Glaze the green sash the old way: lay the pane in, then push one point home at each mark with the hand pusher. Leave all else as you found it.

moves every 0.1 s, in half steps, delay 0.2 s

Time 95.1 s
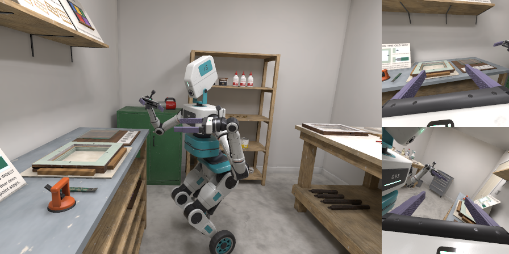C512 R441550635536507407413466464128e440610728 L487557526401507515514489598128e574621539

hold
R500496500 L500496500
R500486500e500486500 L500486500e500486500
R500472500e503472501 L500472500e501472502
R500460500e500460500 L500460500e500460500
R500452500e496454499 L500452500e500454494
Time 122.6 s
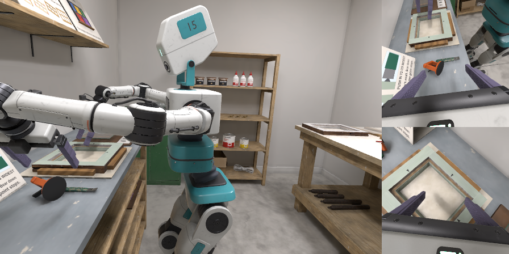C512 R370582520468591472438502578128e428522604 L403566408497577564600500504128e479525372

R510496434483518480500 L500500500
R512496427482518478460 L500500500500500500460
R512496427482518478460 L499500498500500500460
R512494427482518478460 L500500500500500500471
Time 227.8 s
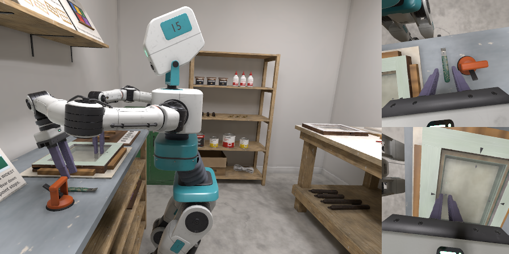C512 R394594514500600500400500495016e411526587 L400588435529596501506500400042e438527386

R495450518496502501540 L502546499
R492460545485504501539 L501540502
R484476568473508502500 L500530500
R481486582469510502500 L501520502
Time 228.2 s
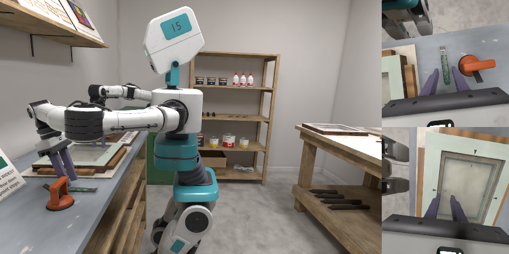C512 R393584517499600497400499496054e414523594 L401597435530596501505500400042e438531386

R481486584471510501500 L500514500500500500460
R481488582471510501500 L499508498501500502460
R481488582469510502500 L500502500501500502460
R479486585470510504500 L500502500500500500466
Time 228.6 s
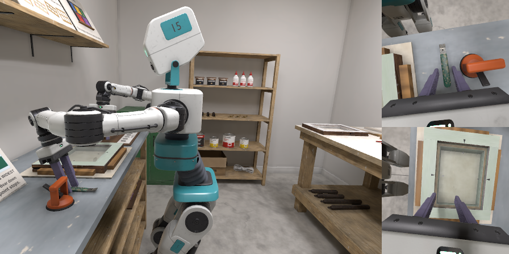C512 R389580535497597474400498504060e429529619 L401601435530596502505500400042e438532386

R479486585472510503500
R479486585471508501500
R479486585471508501500
R478484587472510503500
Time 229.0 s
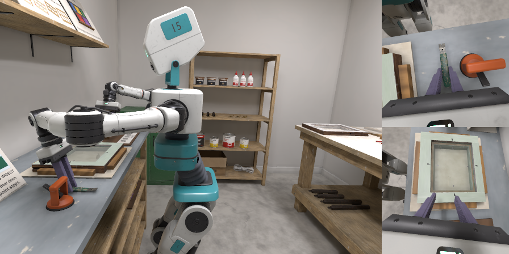C512 R385577553492588453401498512060e447534634 L401601435529596502505500400022e439532386

R479484583472510503500
R483488569475508502500
R487492551482506502500
R494496527
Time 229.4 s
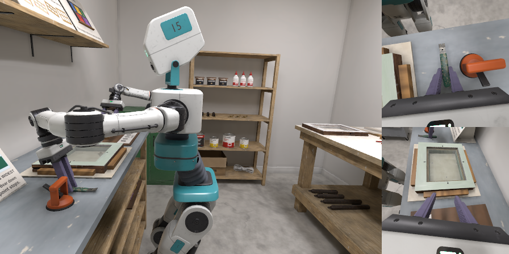C512 R380573572487575435402499519060e460536640 L400601435529596502506500400022e439532386

R498498507
hold
hold
hold
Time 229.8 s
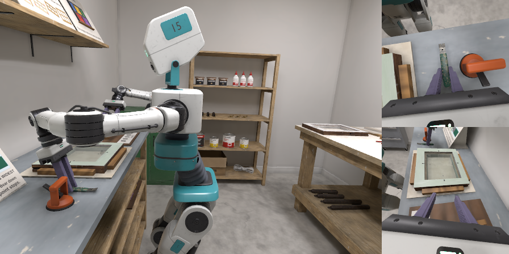C512 R379572577485571431402500521060e461537640 L400601435529596502505500400022e439532386

hold
hold
R499502498
hold
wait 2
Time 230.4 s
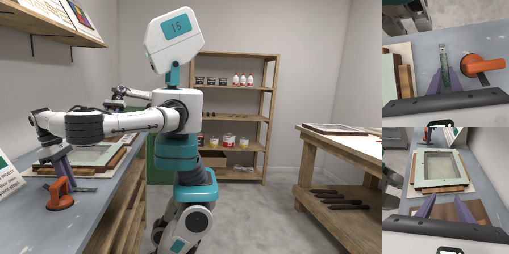C512 R379573577485571431402500521060e461537640 L400601435529596502505500400022e439532386

L500474500
L499446503499498498500
L498434513497488499500
L495440525496474499500e489470512
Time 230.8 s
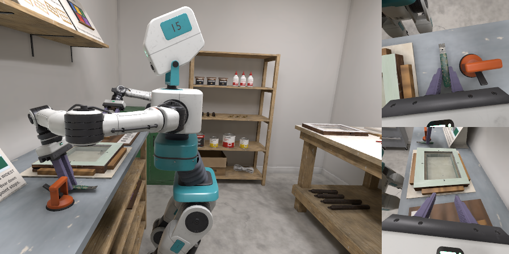C512 R379573577485571431402500521060e461537640 L400596435529596502506500400022e438530386

L492462539494456500500
L491484549491444499500
L490494554491440499500
L488496554492438501500
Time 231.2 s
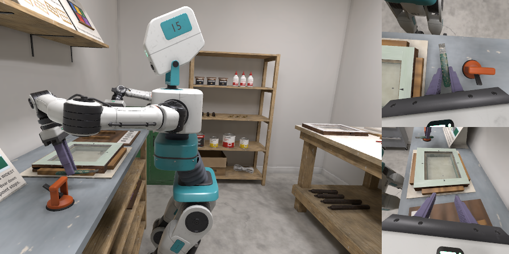C512 R379573577485571431402500521060e461537640 L399587443528596505536494407022e435526389

L488496554492438501500
L488496554492438501500
L488496554492438501500e485482520
Re501494502 L488496552492440501500
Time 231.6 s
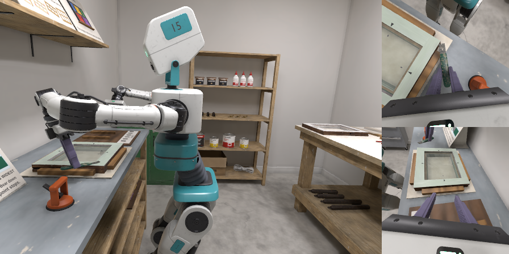C512 R379573577485571431402500521060e461537640 L396586455524596511575489435022e431524393

L488494552492440501500
L488494552492438501500
L488496552492438501500
L488496552492438501500
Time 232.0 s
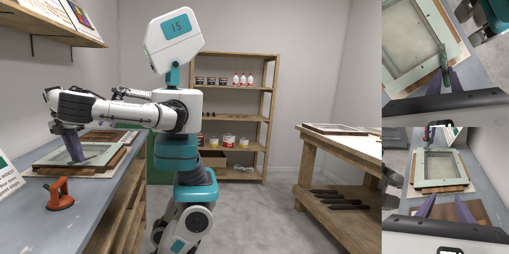C512 R379573577485571431402500521060e461536640 L393585467518597514596486477022e428520398

L487496551492438501500
L487494551492440501500
L487494551492440501500e483472539
L487496551492438501500
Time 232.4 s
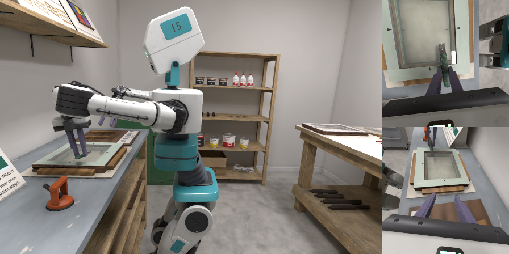C512 R379573577485571431402500521060e461536640 L391584479511598514596486524022e424517406

L487496551492438501500
L487496551492438501500
L487494551492438501500
L486494549492438501500
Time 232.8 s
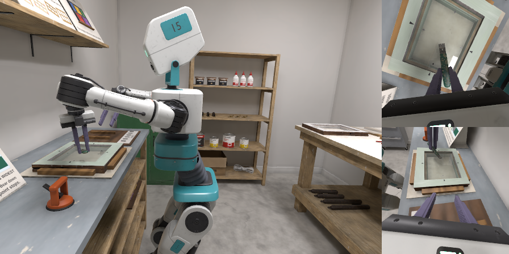C512 R379573577485571431402500521060e461536640 L388583490505599511574489566022e420511416

L488496548492438501500
L489496550492440501500
L489494550492440501500
L490496547492440501500e497480568
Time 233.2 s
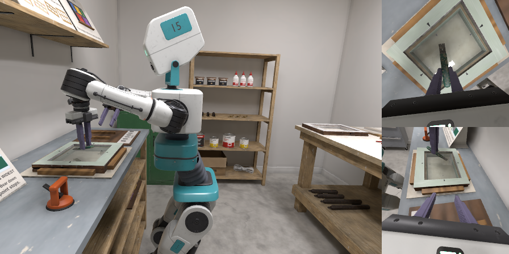C512 R379573577485571431402500521060e461536640 L385582501501600506536494593022e417507430

L492506540494450500500e498486559
L495514529496462499500
L497522516498478501500
L499526504
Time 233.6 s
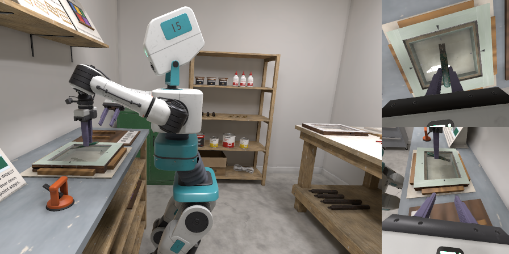C512 R379573577485571431402500521060e461536640 L383583510501600500498500600022e416505443

L500516500
hold
L500500500
hold
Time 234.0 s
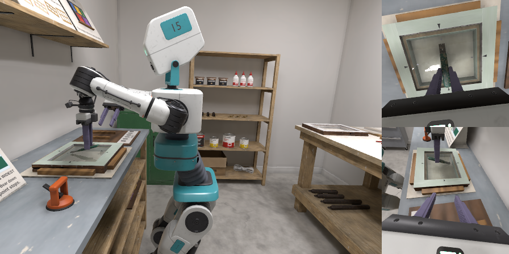C512 R379573577485571431402500521060e461536640 L383587510500600500495500600022e415506444

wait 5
L496504499
L492510501
L492510501
L494506500
hold
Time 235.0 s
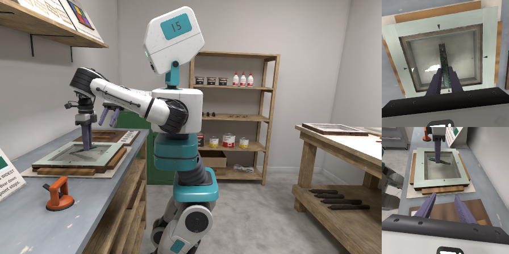C512 R379573577485571431402500521060e461536640 L382589511500600500495500600022e415507444

hold
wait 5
L498502501
L496502499
L496502499
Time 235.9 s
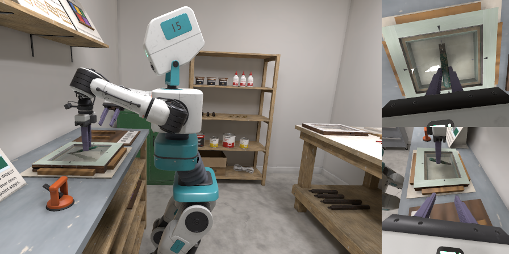C512 R379573577485571431402500521060e461536640 L381589511499600500495500600022e415507445

hold
L496502499
hold
L494502500
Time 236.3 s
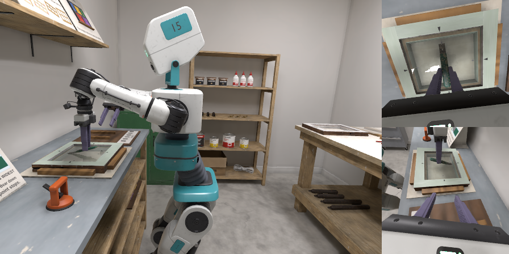C512 R379573577485571431402500521060e461536640 L380589510499600500495500600022e414508445

L492502501
L492502501
L492502501
hold
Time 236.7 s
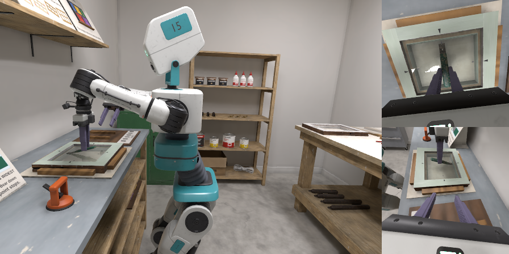C512 R379573577485571431402500521060e461536640 L379589510499600500495500600022e414508445

hold
hold
L494500500
L487500500
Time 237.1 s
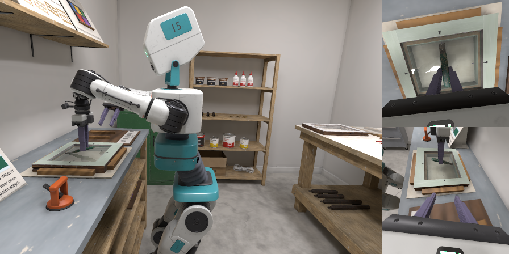C512 R379573577485571431402500521060e461536640 L378589510499600500495500600022e414508446

L487500498
L489502497
L492502501
hold
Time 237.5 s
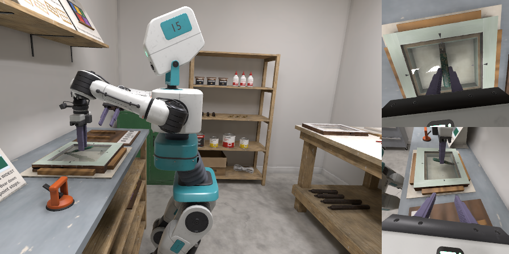C512 R379573577485571431402500521060e461536640 L375589510500600500495500600022e414509447

L500500500
hold
hold
L494502500500500500500
L487502500499500503500
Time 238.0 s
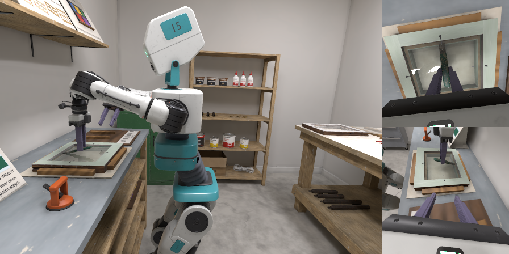C512 R379573577485571431402500521060e461536640 L375589510500600500495500600022e414510447

L483502499499500504500
L479502499
L479502499502500506500
R498502501 L480502498
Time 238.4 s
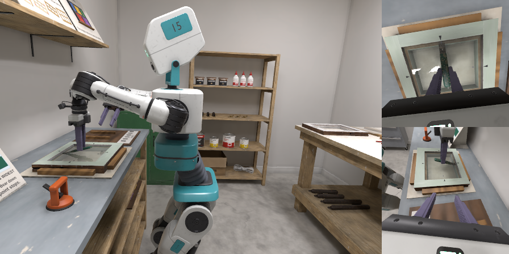C512 R379572577485571431402500521060e461536640 L374589510500600499495501600022e414510448

hold
hold
L474502498501500508500
L470502497
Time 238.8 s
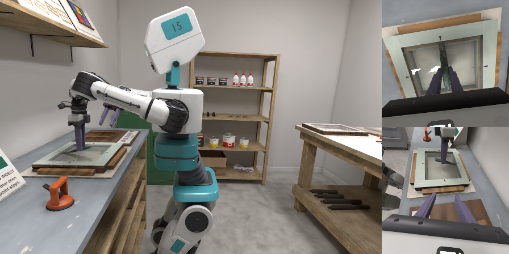C512 R379572577485571431402500521060e461536640 L374589510500600500495500600022e414510448

L463502495499500511500
L460502494500498513500
L463504495
hold
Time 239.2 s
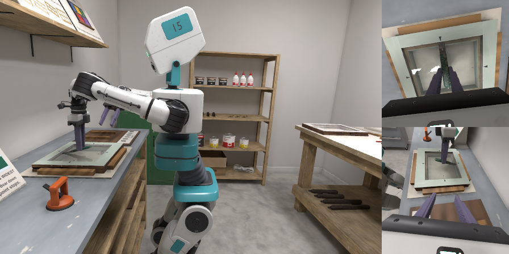C512 R379572577485571431402500521060e461536640 L373589510499600499496501600023e413510449

L469502495501500510500
hold
hold
R500506475494498496460
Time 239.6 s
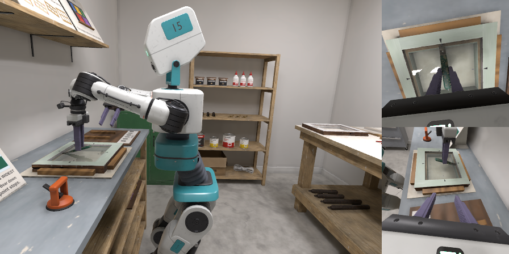C512 R379572577485571431402500521060e461536640 L372589510498600500495500600022e413510448

R505508446489494493460
R511512418484492490460
R516514400481490487500
R516514394479488488462
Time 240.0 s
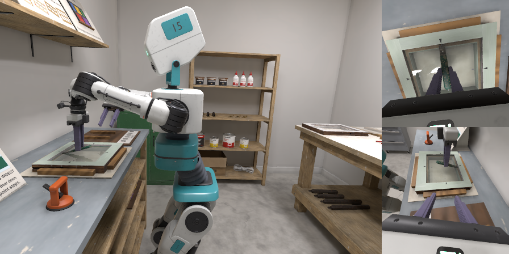C512 R381573569489568427402504518048e458537639 L372589510498600500495500600022e413510448

R516514394479488488500
R516514394479488486500
R514512394479488486500e453522471
R514514396479490488500
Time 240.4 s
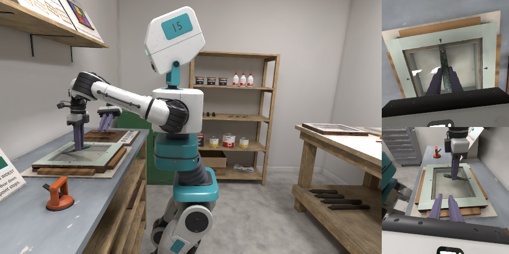C512 R385576545503556417401516507000e449543634 L372589510498600500495500600022e413510448

R514514401482490489500
R511518417487494492500
R504520436494498496500
R502524447
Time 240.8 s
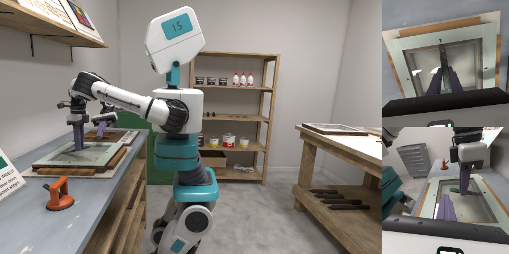C512 R390578523514543411403525496000e439549627 L372589510498600500495500600022e413510448

R500526449
R500522460
R499516471
R498510486
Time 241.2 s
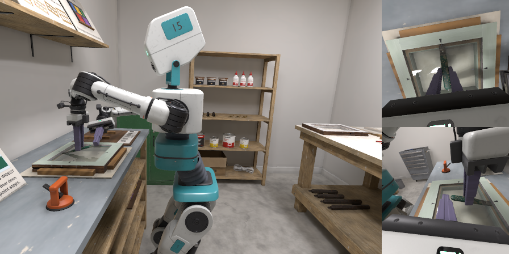C512 R391583510515541410403526495000e434552622 L372589510498600500495500600022e413510448

hold
hold
hold
R496502499
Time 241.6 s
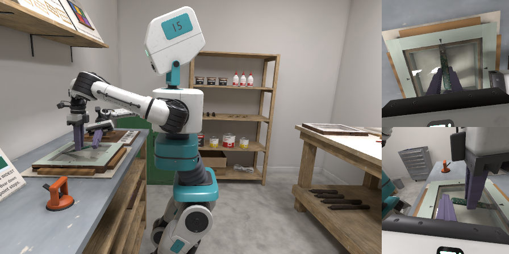C512 R391584508515542410403526496000e434553621 L372589510498600500495500600022e413510448

R491504499
R485504501
R484504501498502501500
R484504501
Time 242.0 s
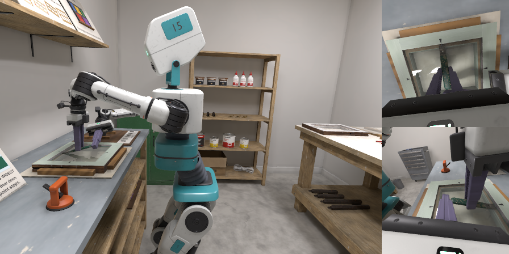C512 R390585508515542410403526496000e433553621 L372589510498600500495500600022e413510448

R484506501501502502500
hold
hold
R480504502501506502500
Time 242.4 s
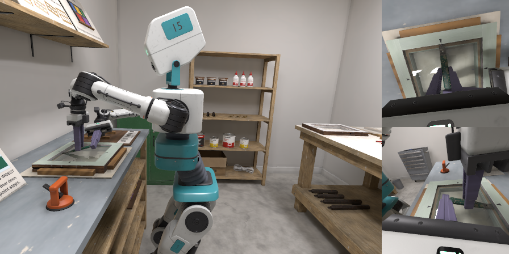C512 R389585508515541410403525495000e433553620 L372589510498600500496500600022e413510448

R475506502
R472506503501506502500 L473504496
R468506504501508504500
hold
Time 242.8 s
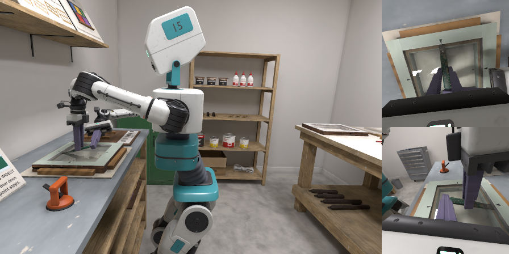C512 R389585508514541410403524496000e433553620 L372589510497600500496500600022e413510448

R468506506
hold
hold
R466506505
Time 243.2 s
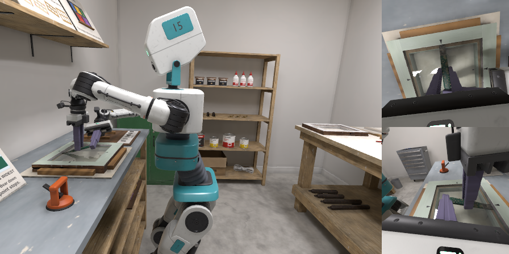C512 R389585507514541410403524496000e433553620 L372589510497600500496500600022e413510448

R462506506501510504500e498494501
R458506507e499492503
R456508508e498494501
hold
hold
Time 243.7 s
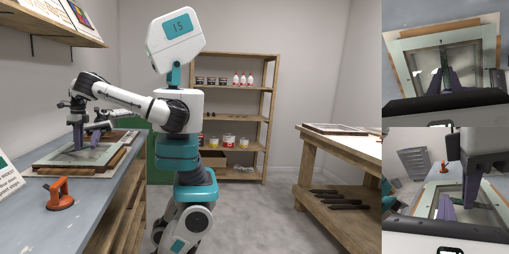C512 R388585507514541410403524496000e432553620 L372589510497600500496500600022e413511448

hold
R454508507502512506500
R450508508502514506500
hold
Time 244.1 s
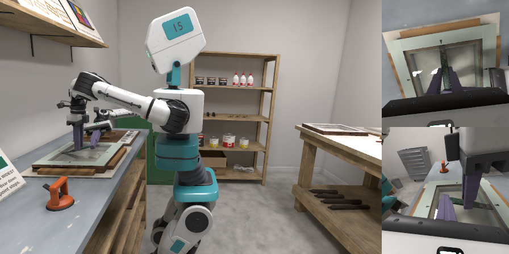C512 R388585507514541410403524496000e432553620 L371589510497600500496500600022e413511448

hold
hold
R465508507501508502500
R481506506500504500500 L480504498501498504500
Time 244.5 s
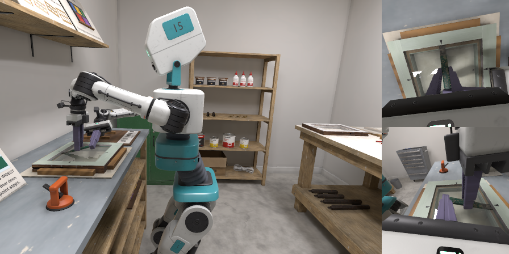C512 R388585507513541410403524496000e432553620 L371589510496600500496500600022e413511448

R497504503501502497500 L491502499501498497500
R512502504501500497500 L502498499500500494500
R521494514 L504498501501500496500
R526482527 L504498501
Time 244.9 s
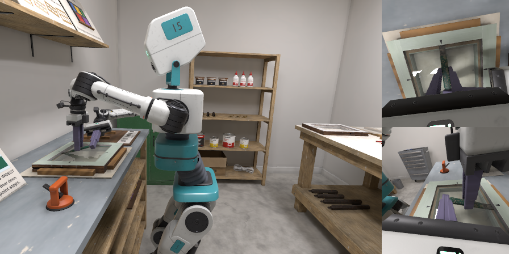C512 R389585508515541410403526495000e433553621 L371589510498600500495500600022e413511448

R516470548 L511494501
R503468562499500498500 L515492501
R495468569 L511494501
R489466571 L504498501499500498500
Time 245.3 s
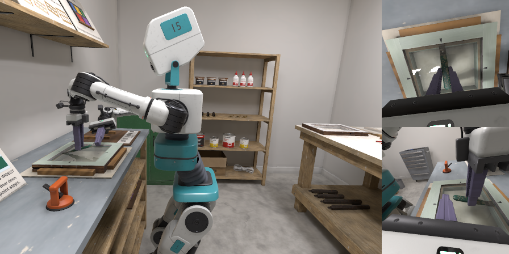C512 R393580516515541410403525496000e440549627 L373588510500600500495500600022e414510447

R488466571 L500500500
R489470571
R490476558e514482512
R493480542
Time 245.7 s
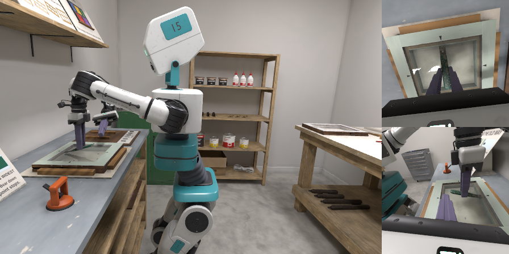C512 R391573532515541410404526496000e445546632 L374587510500600500495500600022e414510447

R497490522
hold
hold
hold
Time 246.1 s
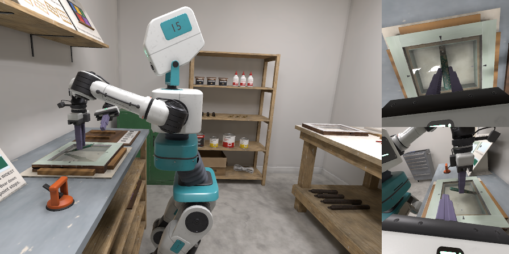C512 R389569539515541410404526495000e447544633 L374587510500600500495500600022e414510447

R470500518499500515500 L502476499500498500500
R442498540495500529500 L502456499500492500500
R433496547494500533500 L500468500500470500500
R438498541495500531500 L500490500500450500500
R462500525498500520500 L501500497500442500500
